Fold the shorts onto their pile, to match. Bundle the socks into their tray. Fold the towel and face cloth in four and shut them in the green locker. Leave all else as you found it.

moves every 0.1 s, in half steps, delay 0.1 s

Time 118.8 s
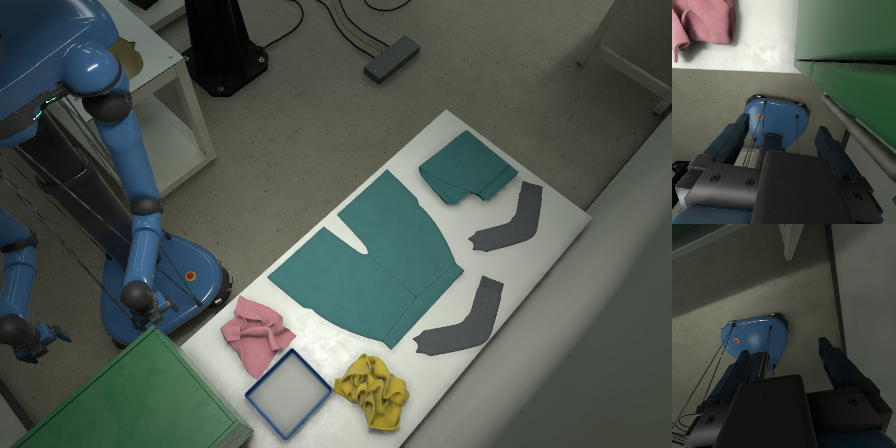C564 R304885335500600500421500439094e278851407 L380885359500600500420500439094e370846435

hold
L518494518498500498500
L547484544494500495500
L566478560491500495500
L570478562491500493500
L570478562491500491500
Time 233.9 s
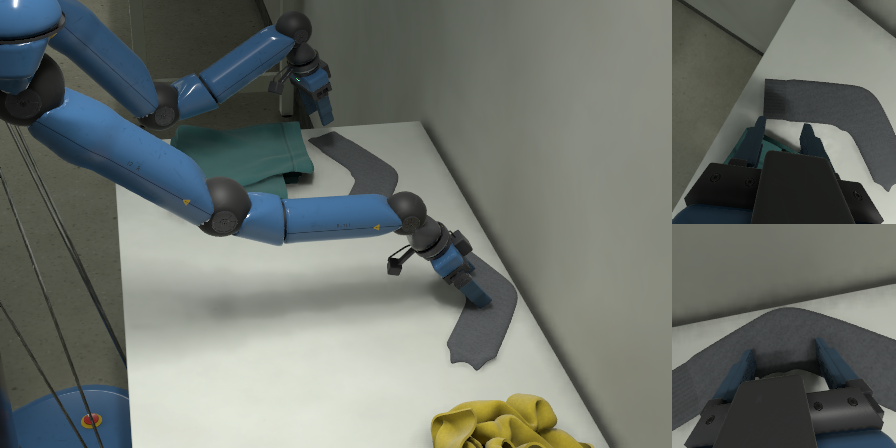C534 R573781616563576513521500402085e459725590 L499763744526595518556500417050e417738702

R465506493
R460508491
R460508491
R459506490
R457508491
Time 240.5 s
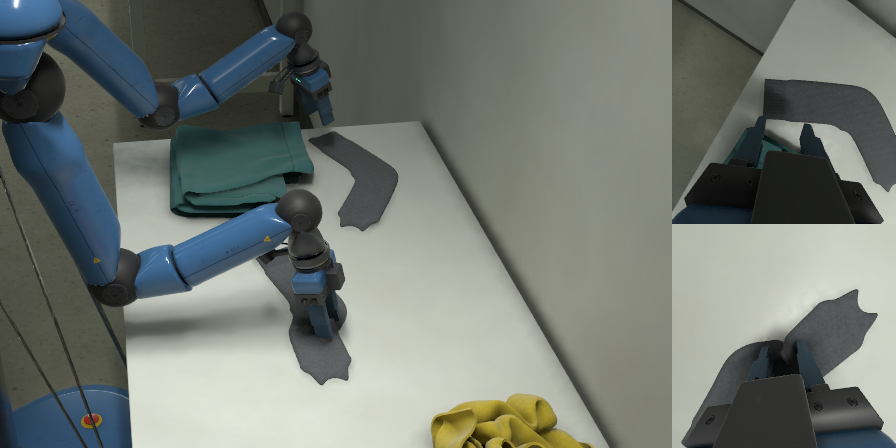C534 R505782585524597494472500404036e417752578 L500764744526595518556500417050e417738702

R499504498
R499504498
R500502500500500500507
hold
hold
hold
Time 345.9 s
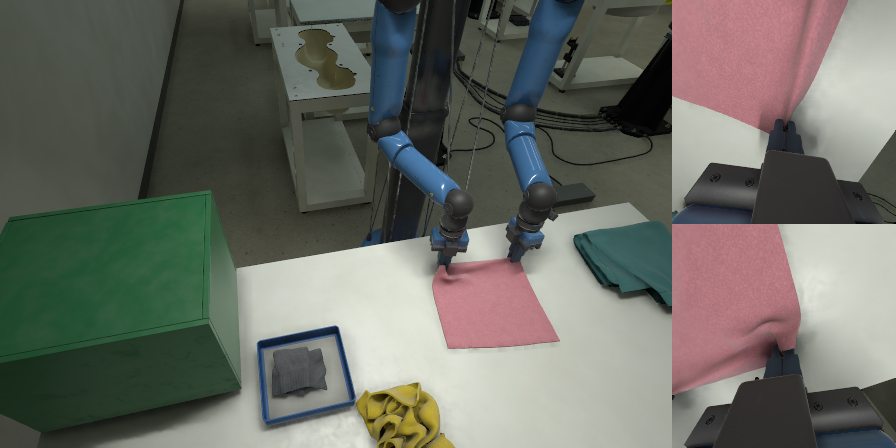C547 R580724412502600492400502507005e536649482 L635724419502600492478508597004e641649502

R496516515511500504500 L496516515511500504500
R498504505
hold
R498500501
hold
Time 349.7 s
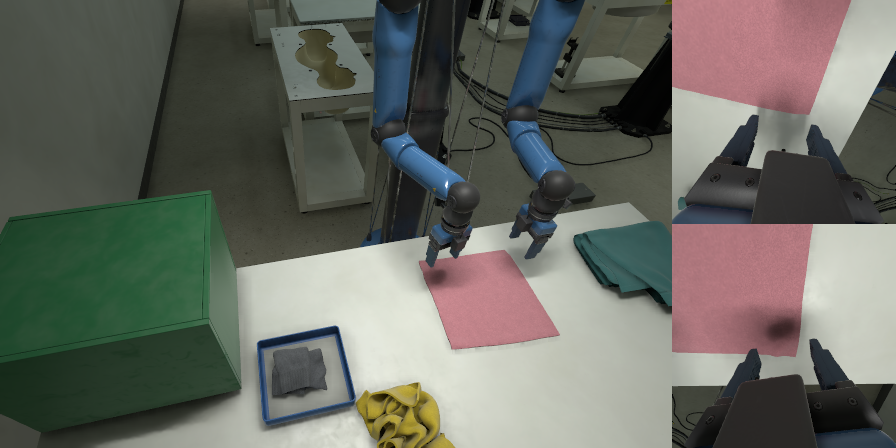C547 R576706404500600498413499451071e539649476 L638707417501600499478501597070e641649498

R498490479500466500500 L511486481
R498488479498466501500 L510486479497500499500
R498486479498466501500 L510486479
R499488480498466501500 L511484481
R499488480498466501500 L511484481
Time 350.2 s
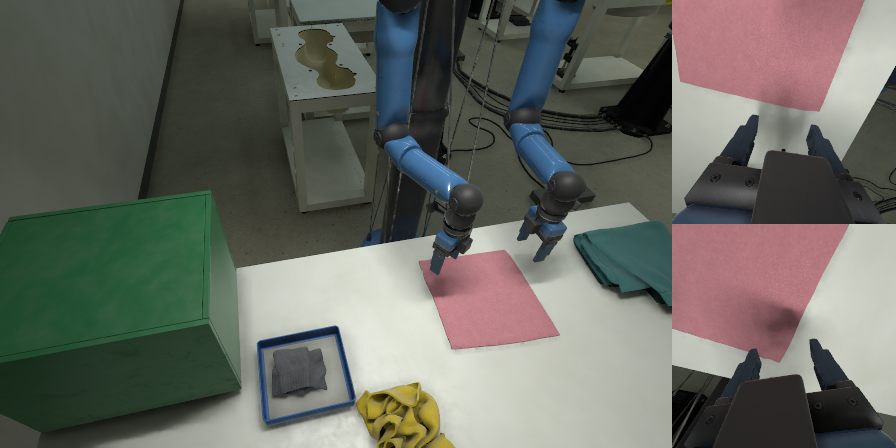C547 R576704399500600497431498428071e541649472 L641704412501600498478502597070e641649493

R499488480499466503500 L511486481
R498488479501466502500 L510486479
R498490479500466500500 L510486479497500499500
R498488479498466501500 L511486481
R499488480498466501500 L509486482
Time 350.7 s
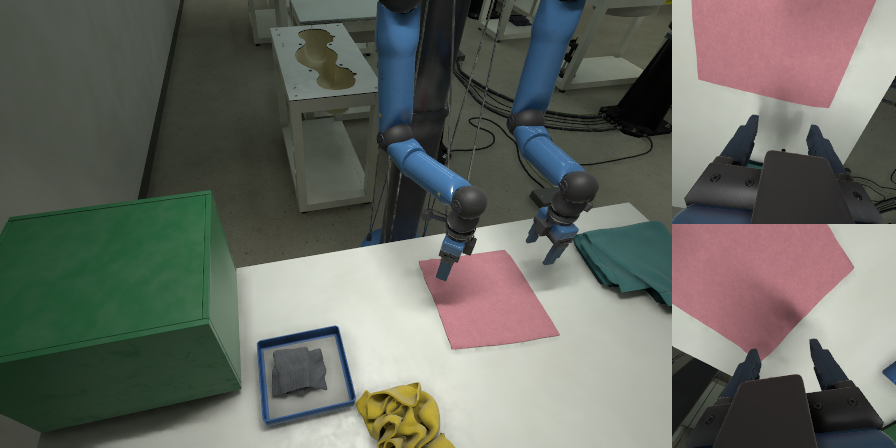C547 R575701393500600497459497409071e543648467 L643700407501600497478503597070e642648488

R499488480498466501500 L508488485
R499488480500468500500 L508488485
R499488480500468500500 L510488484
R498488479498466501500 L508490485
R498488479498466501500 L506490486497500499500
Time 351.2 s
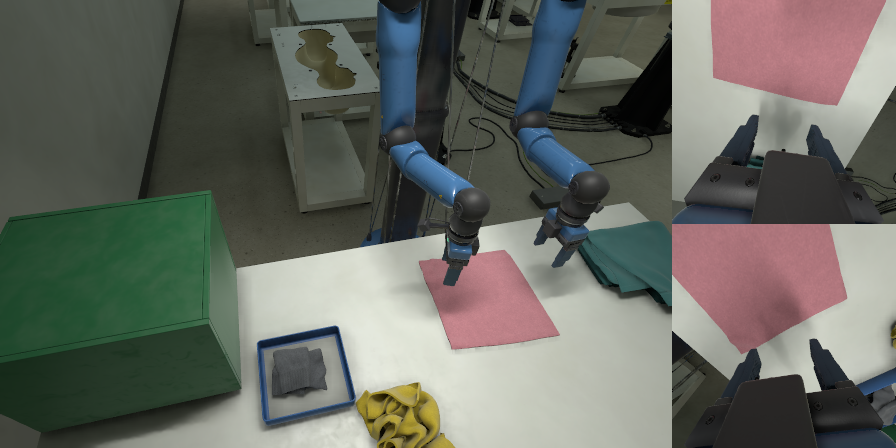C547 R575697387501600496493496400071e544647463 L646696402501600497478504597070e642647483

R499488480498466501500 L507490487
R499488480498466501500 L505490488
R497488481500468500500 L505492488
R499494489500480500500
hold
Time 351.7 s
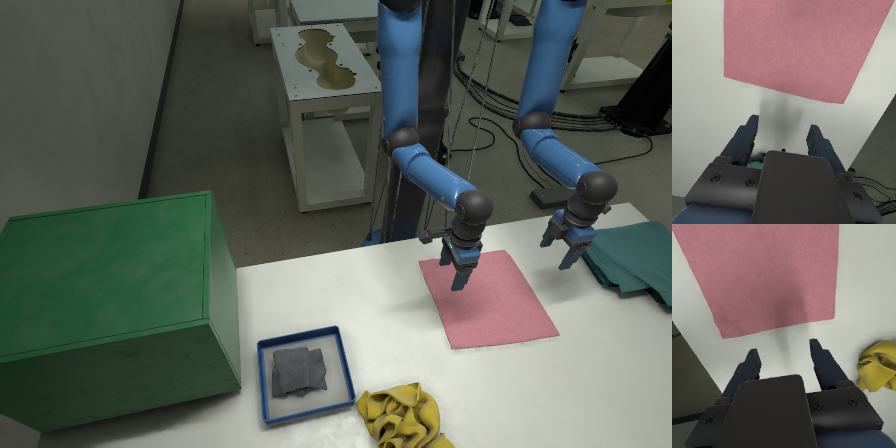C547 R574694382502600496522495403071e545646459 L648694399502600495478505597070e643646480

L500498500
hold
R500498500
hold
R500498500
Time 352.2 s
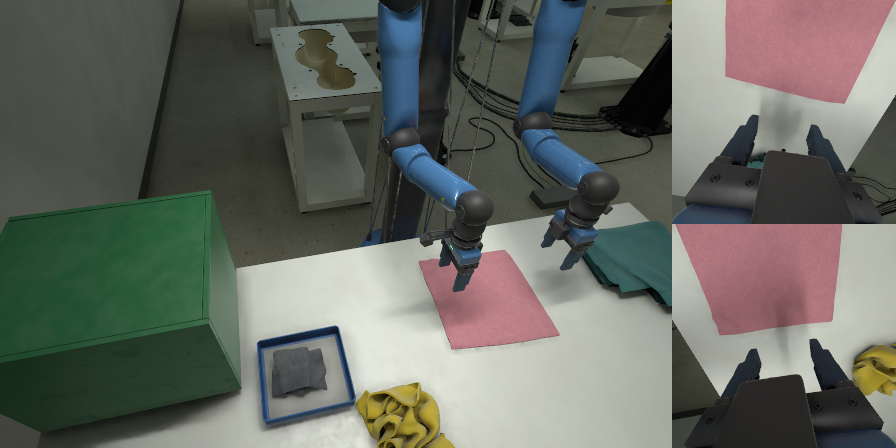C547 R575694382502600495522495403071e545646459 L648694399502600495478505597070e643646480

hold
hold
R507518505501500502489 L485518496500500500490
R517540512503502501500 L468538494503502501500
R518554513503504501500 L462550490503504501500
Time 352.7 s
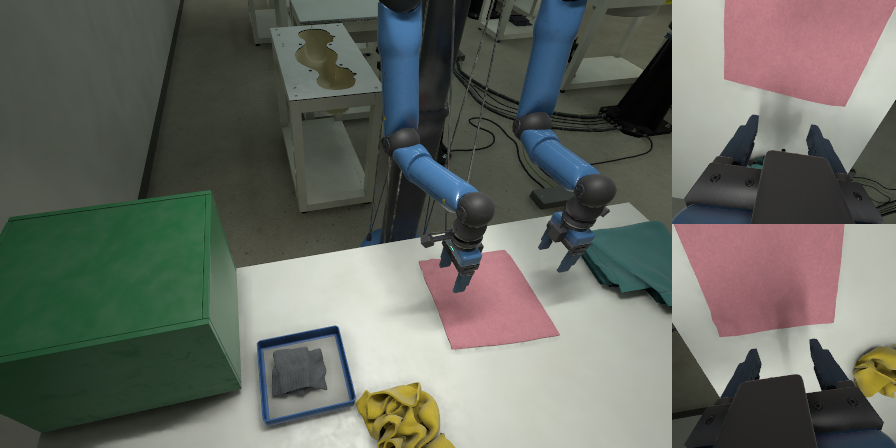C547 R576699383501600496521496402071e546646459 L644699398501600496479504598070e642646480

R517560512503504501500 L461558488503504501500
R517566512503504501500 L464566491503504501500
R514570511503504501500 L470568493501504502500
R509568509503504501500 L480568496501506502500
R504562504503504501500 L487564497503504501500
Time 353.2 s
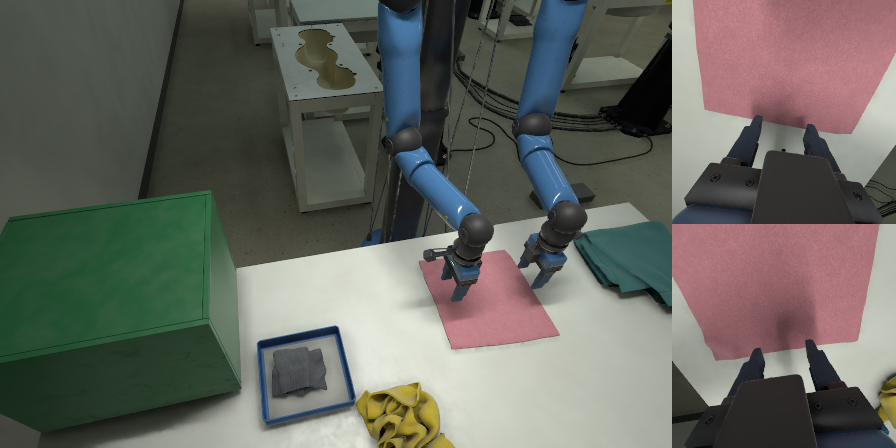C547 R580719386499600500517500401060e547646458 L635719395500600499483501599060e640644475

R502556504502502499500 L495558498501502502500
R501546502 L498548501
R500526500 L500526500
L500508500500500500500
hold
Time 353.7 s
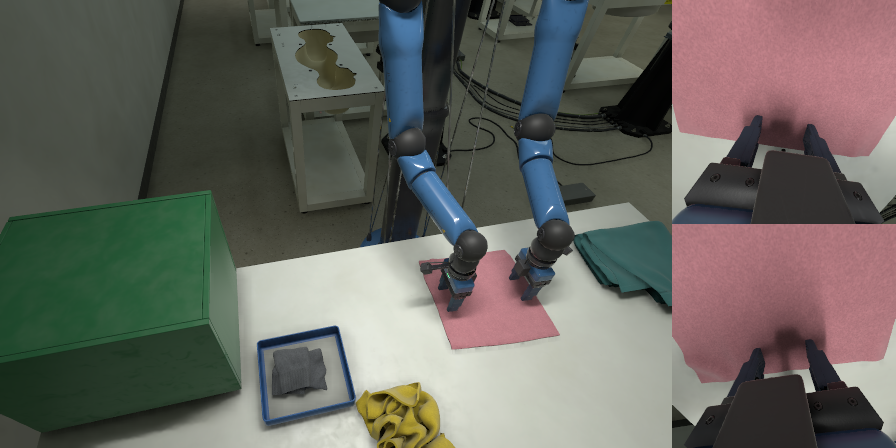C547 R581727386500600500517500401060e549645455 L635727395500600500484500599060e639642471

hold
hold
R500502500 L501502502
R500506500 L500504500
R500506500
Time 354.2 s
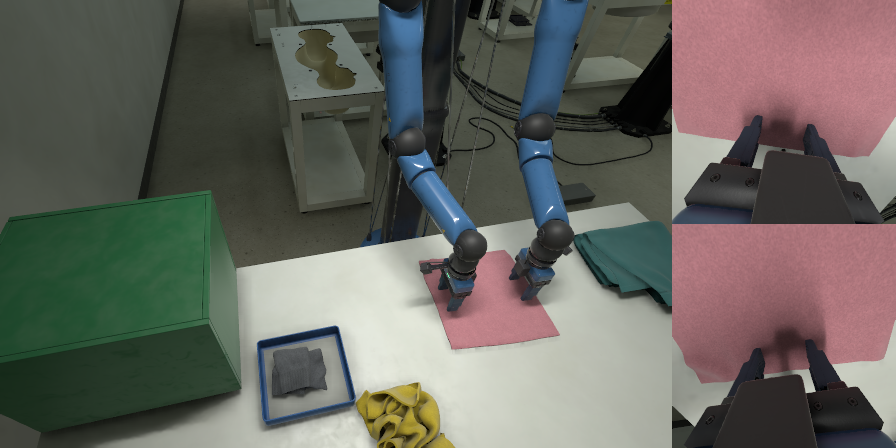C547 R581728386500600500517500401060e549645455 L635728395500600500484500599060e639642471

R500506500 L498502501
R500506500
L500502500
L500504500
R500506500
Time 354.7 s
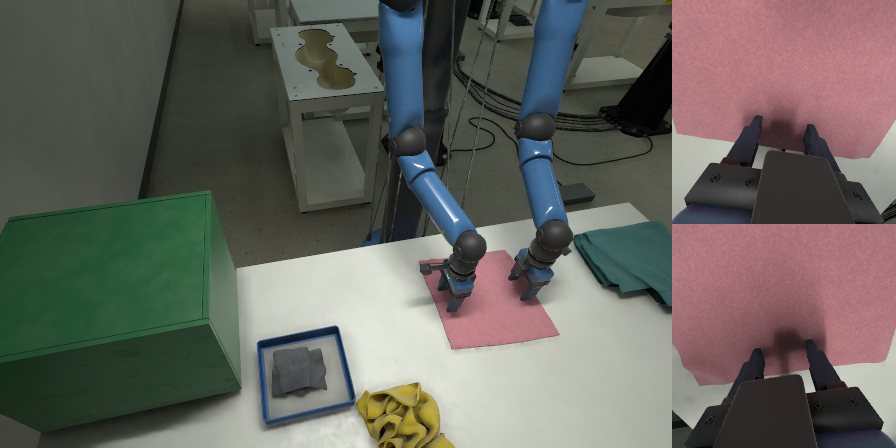C547 R581728386500600500516500401060e549644455 L635728395500600500484500599060e639642470

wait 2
R500504500500500500493 L500504500500500500493
hold
R500506500 L500504500
R500506500500500500504 L500504500500500500504
R499506503500500500497
L500506500
R500506500503500501493 L500506500500500500493
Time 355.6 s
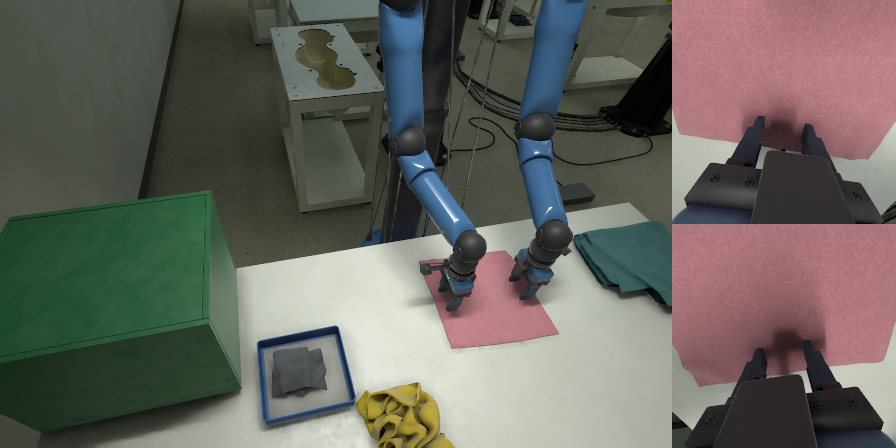C547 R581728386500600499517499401053e549645455 L635728395500600499484501599054e639642470

hold
hold
hold
hold
R499506503500500500500
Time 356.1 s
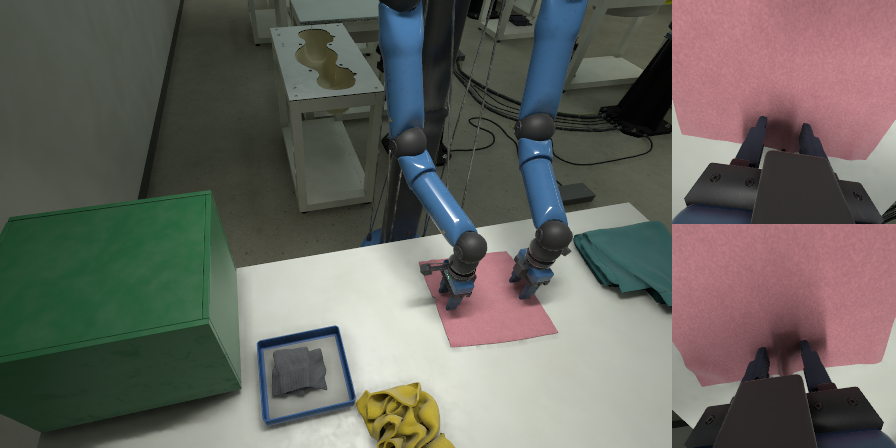C547 R581728386500600500516500401046e549644454 L635728395500600499484501599047e639642470

R499506503500500500494 L500504500503500501493
hold
R498508501 L502506499500500500500
hold
hold
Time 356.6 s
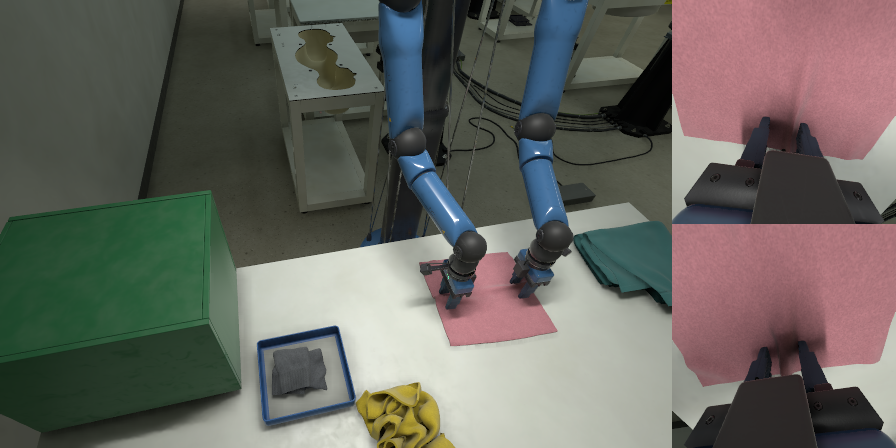C547 R581728386500600500516500401040e549644455 L635728395500600500484500599040e639642470

R498506501
R498506501500500500493 L501506502500500500493
hold
R501508502
hold
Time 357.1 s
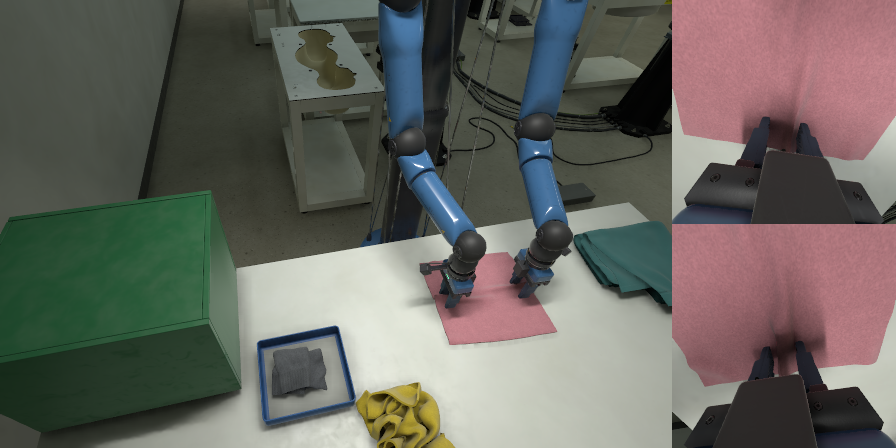C547 R581728386500600500516500401034e549644455 L635728395500600499484501599033e639642470

R498506501
hold
R500508500503500501493 L500508500502500499493
hold
L500506500
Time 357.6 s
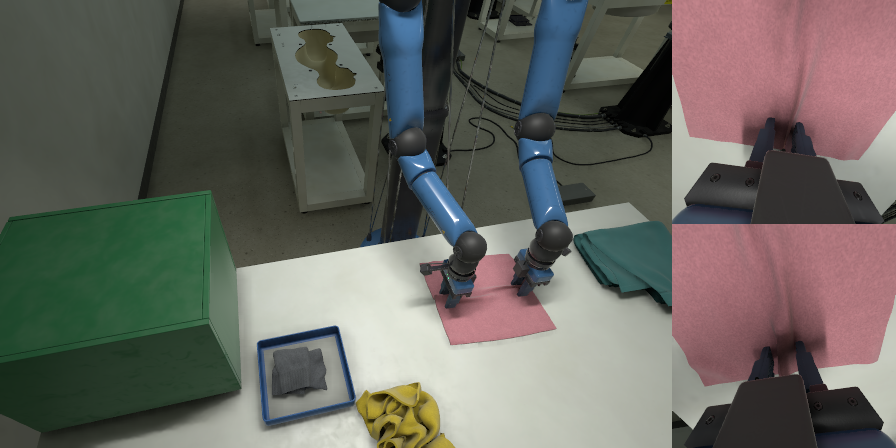C547 R581728386500600500517500401027e549644454 L635728395500600500484500599027e639642470

hold
hold
hold
R499508503500500500493 L501506502501500502493
hold
hold
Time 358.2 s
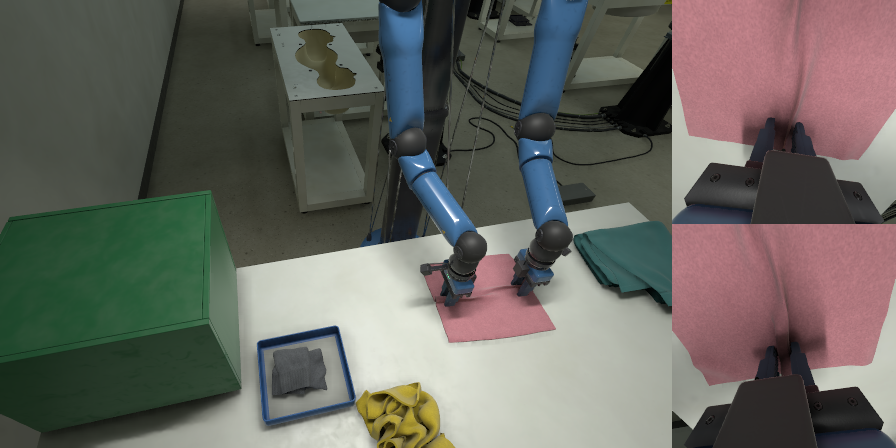C547 R581728386500600500516500401020e549644455 L635728395500600500484500599027e639642470

L500506500500500500504
hold
L501508502
R498508501502500499493 L501508502502500499493
L501506502
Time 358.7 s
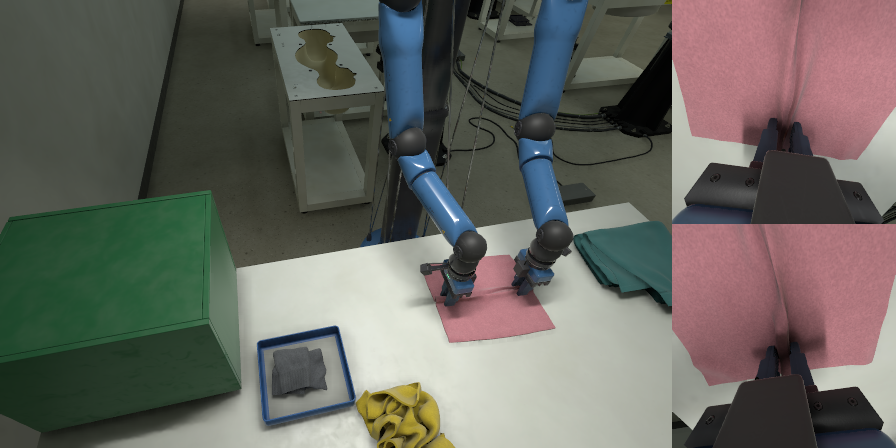C547 R581728386500600500517500401020e549644455 L635728395500600499484501599021e639642470

hold
R499508503501500502504
R499506503501500502508
hold
R499508503500500500490 L501506502500500500494
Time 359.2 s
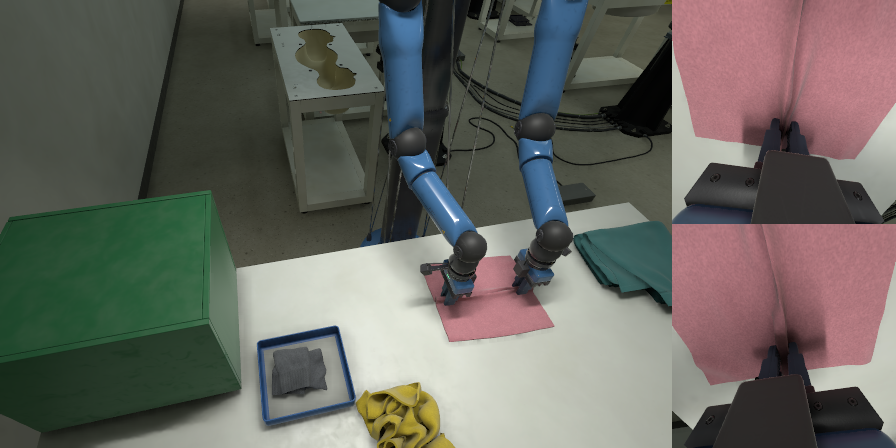C547 R581728386500600500517500401015e549644455 L635728395500600500484500599014e639642470

hold
R499508503503500501497
hold
R499508503502500499494 L501508502
R499506503500500500494
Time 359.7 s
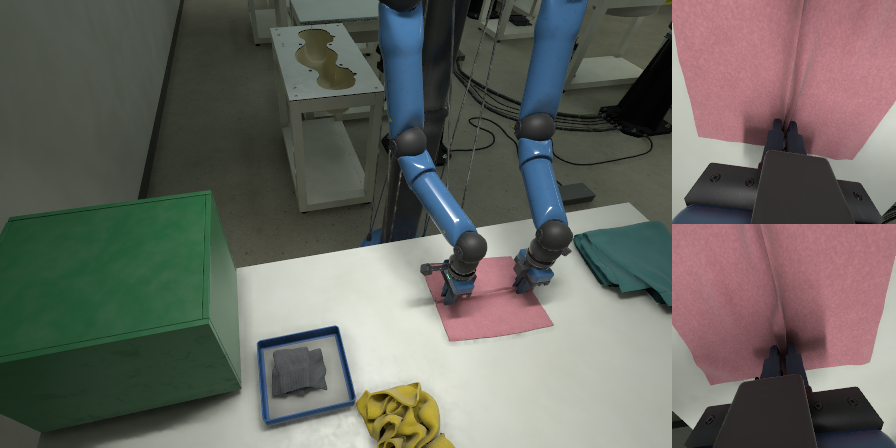C547 R581728386500600500516500401013e549644455 L635728395500600499484501599008e639642470

R498506501500500500494
R498508501503500501494 L501506502
R498508501503500501494
R499506503500500500494
R499506503500500500494
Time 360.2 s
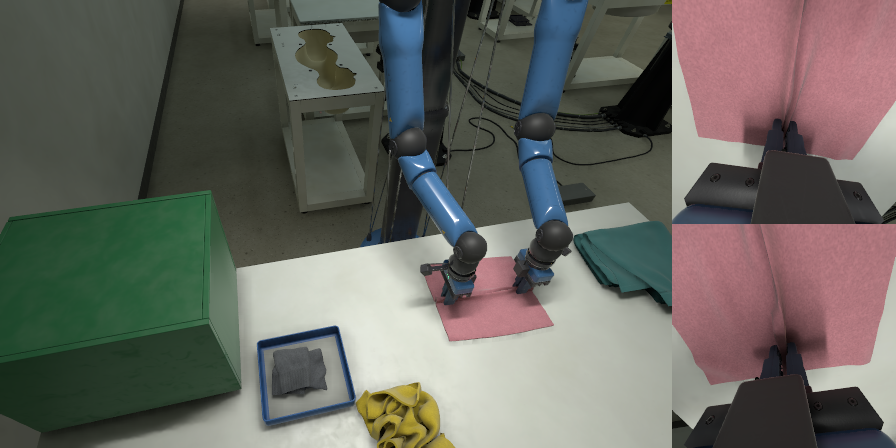C547 R581728386500600500516500401011e549644455 L635728395500600499484501599008e639642470

hold
hold
L501508502
hold
L501506502
hold
hold
hold
hold
hold
hold
hold
hold
hold
hold
hold
hold
R498506501
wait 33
R498490501 L501492502
R498472501498502501500 L501476502
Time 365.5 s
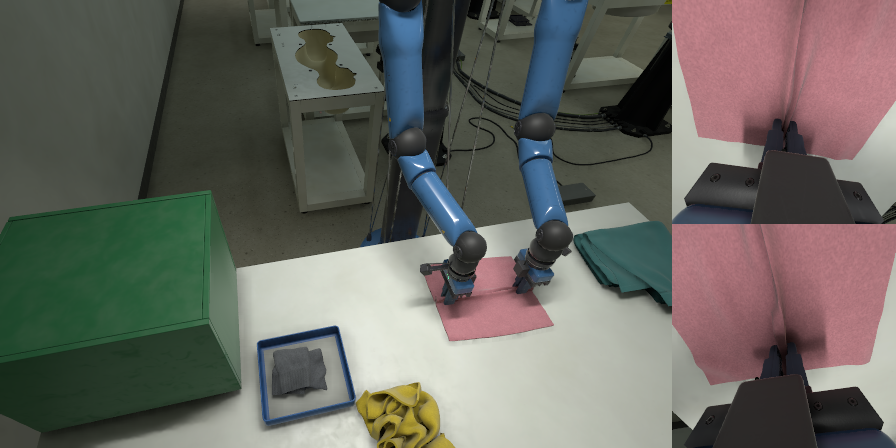C547 R581727386500600500517500401011e549645455 L635728395500600499484501599008e639643471

R500460500 L500464500
R500456500 L500458500500502500500
R501450497497500499500 L501452497497500499500
R502444495495498498500 L502448495
R501438488493498499500 L503442492496498500500
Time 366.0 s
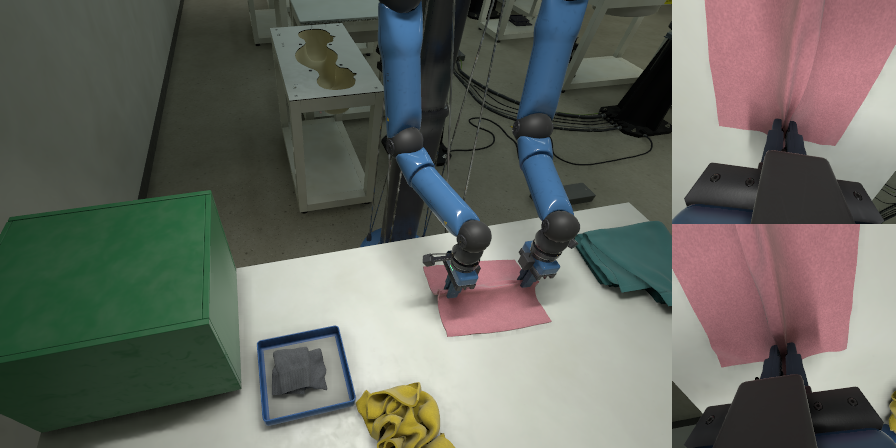C547 R581714385501600497516497401011e547646459 L635715394500600498484502599008e639644474

R503436483493498499500 L503438487493498499500
R504442478493498499500 L504442485492498497500
R506450472493498499500 L504448482492498497500
R508464467493498499500 L506460477493498499500
R508476462491496500500 L507472470492496497500
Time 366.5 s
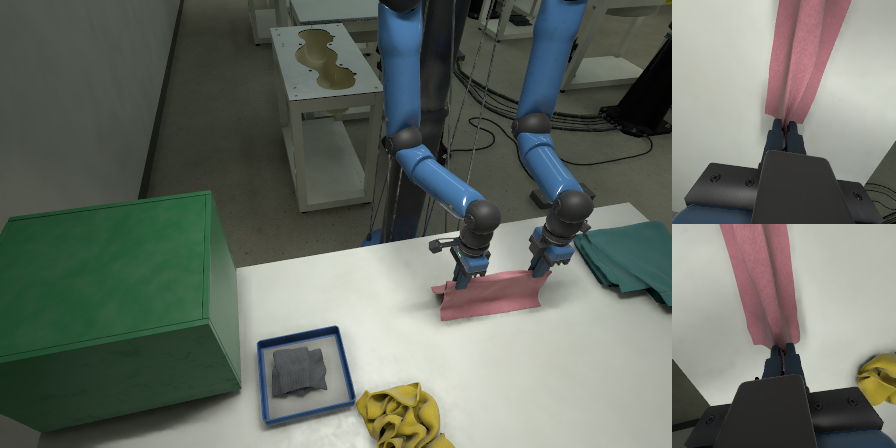C547 R582700379502599490518489402008e548645457 L636700390502600490482510598008e640644475

R510484457490496498500 L508480462490496498500
R510488453492496497500 L508486458490496498500
R510492453492496497500 L510490457490496498500
R510494457493498499500 L511492459492498497500
R505496475 L507496474495498498500
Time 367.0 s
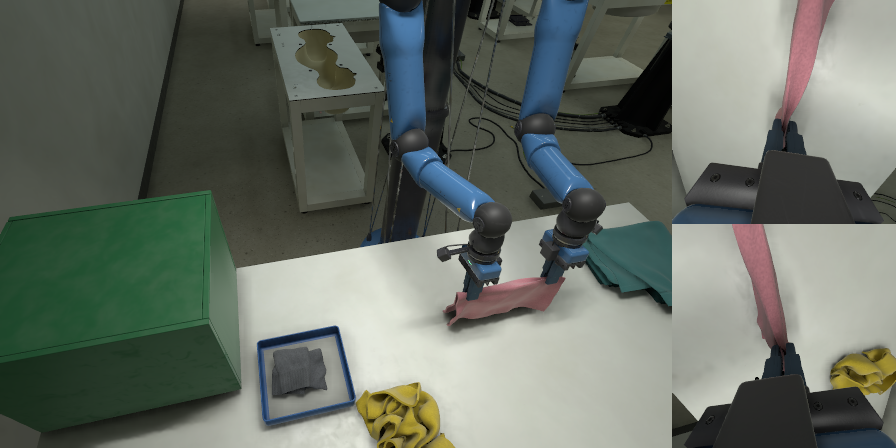C547 R585697367504598483521482404008e550642450 L638697380504598483479518596008e640642469

R501498493497500499500
hold
hold
hold
hold
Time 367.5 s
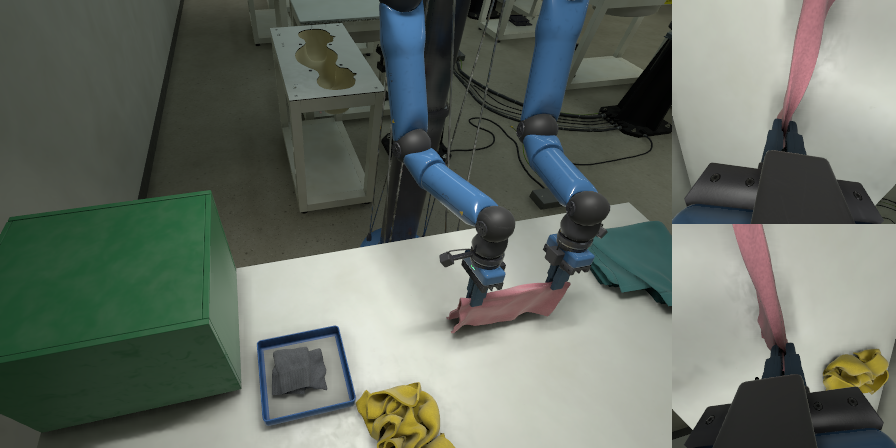C547 R585696365504598481521481404008e551642449 L639696377504598481478519596008e640641468

hold
hold
R499500503
R499500503
hold
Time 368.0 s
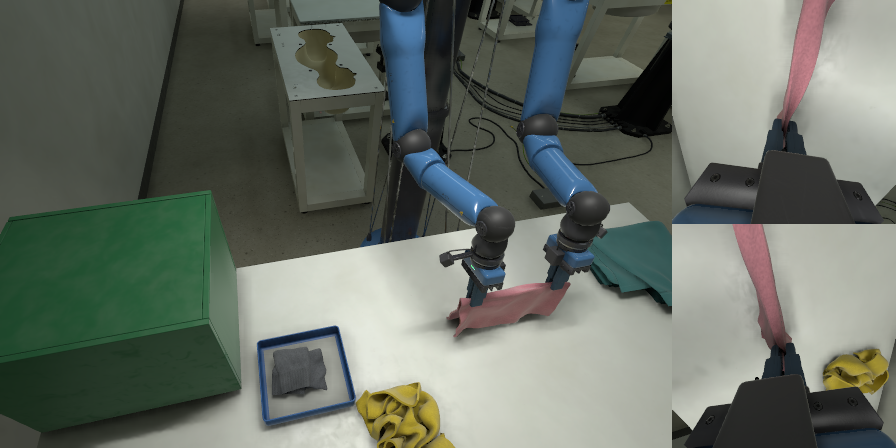C547 R585697365504598481521481404008e550642450 L639697377504598481478519596008e640641468

hold
hold
hold
hold
R498506505496498500500 L498506505496500500500
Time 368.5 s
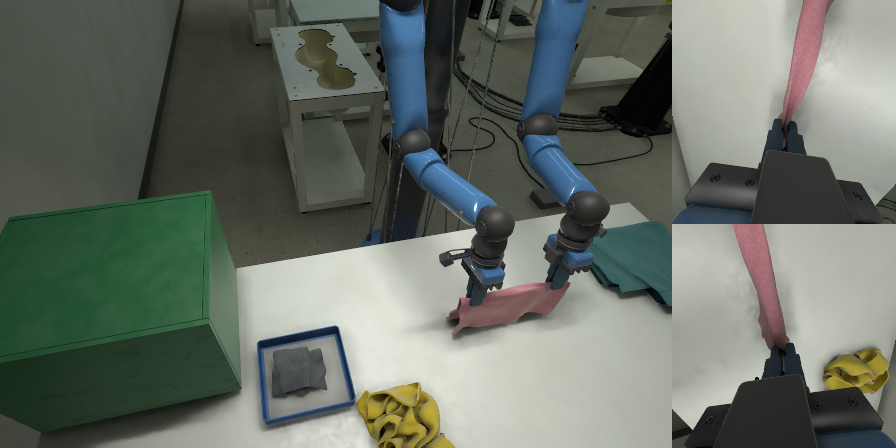C547 R585697365504598481521481404008e550642450 L639697377504598481478519596008e640641468

R498514510490498498500 L497514513490500498500
R497516517487498497500 L496516518487500497500
R495516521486500498500 L495516521486500498500
R494520528486500498500 L495520525485500496500
R494524532485500496500 L493524530485500496500
